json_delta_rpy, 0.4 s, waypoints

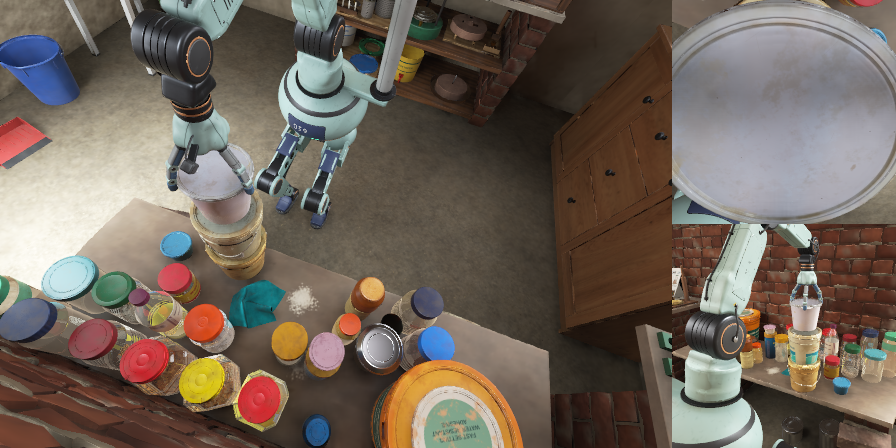R 519 6 463, 0 0 -100, -11 -99 0, 142, tips 0 -84 145, 71 40 146, -72 40 146. Base. Camera 828 327 977, -51 -8 -86, -37 92 13

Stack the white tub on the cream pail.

{"arm": {"position": {"x": 0.5, "y": -1.0, "z": -16.5}, "grip": 0.95, "thumb": {"thumb_x": -0.5, "thumb_y": 13.4, "thumb_z": 4.2}, "index": {"index_x": -12.8, "index_y": -9.0, "index_z": 4.0}, "middle": {"middle_x": 13.7, "middle_y": -10.4, "middle_z": 5.0}}}
